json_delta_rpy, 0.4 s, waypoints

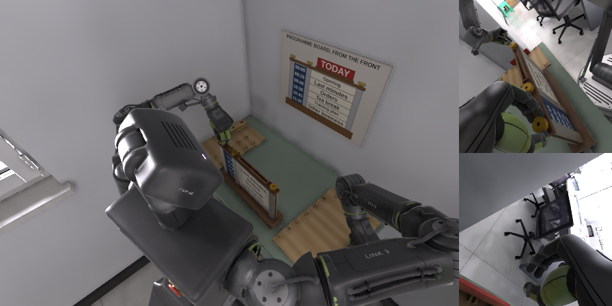R 334 -330 139, -38 5 -92, -32 -95 8, 13, tips 15 33 124, 24 61 125, 6 60 125, -10 40 66, -21 39 60. L 418 263 250, 1 0 -100, 24 97 0, 19, tips 17 -30 124, 24 -65 125, 6 -64 125, -10 -42 56, -22 -41 51. Base. Camera -59 -276 939, 47 50 -73, 63 -77 -12

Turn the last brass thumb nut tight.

{"right": {"position": {"x": -0.6, "y": 0.8, "z": 0.7}, "thumb": {"thumb_x": 0.1, "thumb_y": -0.3, "thumb_z": 0.1}, "index": {"index_x": -0.1, "index_y": 0.6, "index_z": 0.3}, "middle": {"middle_x": 0.0, "middle_y": 0.2, "middle_z": 0.1}, "ring": {"ring_x": 0.0, "ring_y": 0.1, "ring_z": -0.5}, "little": {"little_x": 0.2, "little_y": 0.0, "little_z": 0.1}}, "left": {"position": {"x": -2.2, "y": 1.9, "z": 5.6}, "rotation": {"roll": 0.2, "pitch": 0.2, "yaw": 35.3}, "grip": 0.29, "thumb": {"thumb_x": 0.0, "thumb_y": 4.0, "thumb_z": 0.0}, "index": {"index_x": 0.0, "index_y": -4.0, "index_z": 0.0}, "middle": {"middle_x": 0.0, "middle_y": -4.0, "middle_z": 0.0}, "ring": {"ring_x": 0.0, "ring_y": 0.0, "ring_z": 0.9}, "little": {"little_x": 0.1, "little_y": 0.0, "little_z": 0.9}}, "base": {"forward": 0.0, "left": -0.2, "turn_left": 0.0}}
